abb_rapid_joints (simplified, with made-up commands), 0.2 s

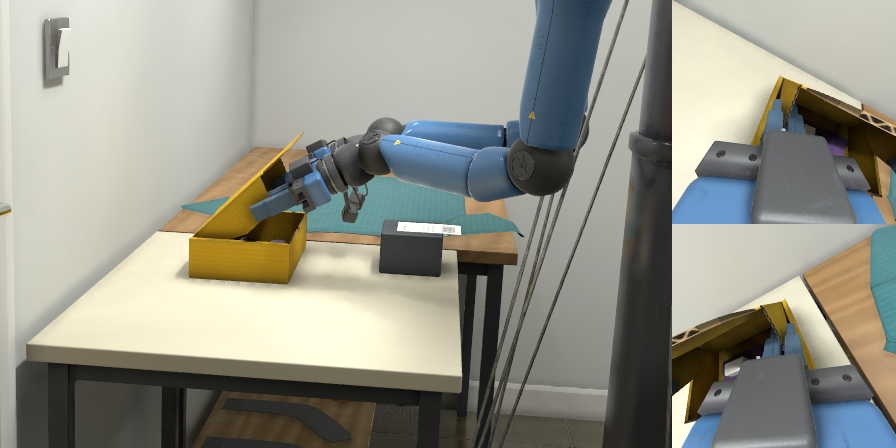R joints -1 -13 104 -8 -29 24, 548 -225 121, 88 -6 -47, -18 -96 -21, 9. L joints -39 -1 92 -50 -50 75, 549 8 123, 88 6 -47, 17 -96 21, 9. Torso joints 758. Base. Camera 262 1841 510, 8 -97 -21, -99 -9 4
T_ROB_R: MoveAbsJ [-0.8,-13.1,103.7,-8.3,-29.1,23.5], v10, fine, tool0;
T_ROB_R: g_MoveTo 8.9;
T_ROB_L: MoveAbsJ [-38.8,-0.6,92.0,-50.4,-50.3,74.8], v10, fine, tool0;
T_ROB_L: g_MoveTo 9.1;
Set_torso [758.0];
Set_base [0.0,0.0,0.0];

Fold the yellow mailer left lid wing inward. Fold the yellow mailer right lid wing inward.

T_ROB_R: MoveAbsJ [-0.4,-13.0,103.6,-7.3,-29.3,22.6], v20, fine, tool0;
T_ROB_R: g_MoveTo 6.9;
T_ROB_L: MoveAbsJ [-38.5,-0.7,91.4,-50.4,-49.7,75.0], v30, fine, tool0;
T_ROB_L: g_MoveTo 38.2;
Set_base [-0.1,0.1,0.0];
